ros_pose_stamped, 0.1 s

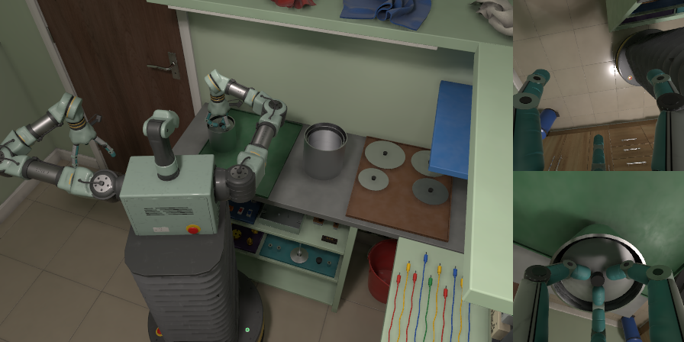R 550 -107 114, 0 0 -100, -90 43 0, 24, tips 0 -21 132, 18 10 132, -17 10 132. L 294 370 210, 0 0 -100, 0 -100 0, 142, tips 0 82 147, 71 -41 147, -71 -41 147. Base. Camera -857 -299 1351, 68 2 -74, 0 -100 -3
right_pose: {position: {x: 0.5498, y: -0.1070, z: 0.1142}, orientation: {x: -0.536, y: 0.844, z: 0.001, w: 0.000}}
right_gripper: {position: 0.0245}
right_thumb: {thumb_x: 0.0000, thumb_y: -0.0207, thumb_z: 0.1322}
right_index: {index_x: 0.0177, index_y: 0.0100, index_z: 0.1321}
right_middle: {middle_x: -0.0170, middle_y: 0.0098, middle_z: 0.1323}
left_pose: {position: {x: 0.2945, y: 0.3703, z: 0.2101}, orientation: {x: 1.000, y: 0.001, z: -0.001, w: 0.001}}
left_gripper: {position: 0.1421}
left_thumb: {thumb_x: 0.0000, thumb_y: 0.0820, thumb_z: 0.1466}
left_index: {index_x: 0.0711, index_y: -0.0410, index_z: 0.1465}
left_middle: {middle_x: -0.0711, middle_y: -0.0410, middle_z: 0.1465}
base: {forward: 0.0000, left: 0.0000, turn_left: 0.000}

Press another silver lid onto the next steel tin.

right_pose: {position: {x: 0.5506, y: -0.1077, z: 0.1140}, orientation: {x: -0.536, y: 0.844, z: 0.001, w: 0.001}}
right_gripper: {position: 0.0263}
right_thumb: {thumb_x: 0.0000, thumb_y: -0.0207, thumb_z: 0.1319}
right_index: {index_x: 0.0181, index_y: 0.0103, index_z: 0.1324}
right_middle: {middle_x: -0.0181, middle_y: 0.0103, middle_z: 0.1325}
left_pose: {position: {x: 0.2944, y: 0.3703, z: 0.2102}, orientation: {x: 1.000, y: 0.001, z: -0.001, w: 0.001}}
base: {forward: 0.0001, left: 0.0002, turn_left: 0.000}
